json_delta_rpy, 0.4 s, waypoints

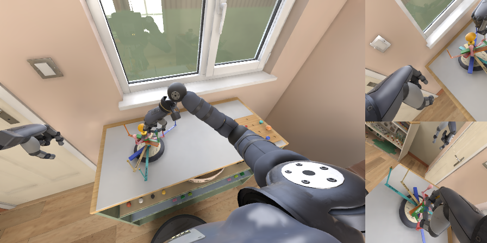R 501 -79 180, 0 2 -100, 28 96 2, 5, tips 17 32 106, 18 60 108, 7 45 63, -10 43 56, -22 42 51. L 501 252 270, 2 -1 -100, -94 33 -2, 20, tips 15 -22 125, 15 -72 126, 6 -43 74, -10 -40 66, -21 -39 60. Base. Head -26 46. Camera 123 -34 624, 63 -30 -72, -43 -90 0

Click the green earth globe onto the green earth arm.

{"right": {"position": {"x": -2.5, "y": -3.2, "z": -8.7}, "rotation": {"roll": 0.1, "pitch": 0.0, "yaw": 0.0}, "grip": 0.00, "thumb": {"thumb_x": 0.0, "thumb_y": 5.9, "thumb_z": -3.1}, "index": {"index_x": 1.6, "index_y": -9.0, "index_z": -5.0}, "middle": {"middle_x": 0.0, "middle_y": 0.0, "middle_z": -0.1}, "ring": {"ring_x": -0.1, "ring_y": 0.2, "ring_z": 0.0}, "little": {"little_x": 0.3, "little_y": 0.0, "little_z": -0.1}}, "left": {"position": {"x": -0.1, "y": -0.3, "z": 0.2}, "thumb": {"thumb_x": 0.1, "thumb_y": 0.7, "thumb_z": 0.0}, "index": {"index_x": -0.2, "index_y": -0.2, "index_z": -0.1}, "middle": {"middle_x": -0.1, "middle_y": -0.2, "middle_z": 0.3}, "ring": {"ring_x": 0.0, "ring_y": 0.0, "ring_z": -0.3}, "little": {"little_x": 0.2, "little_y": 0.1, "little_z": 0.0}}, "head": {"pan": -0.2, "tilt": 0.0}}
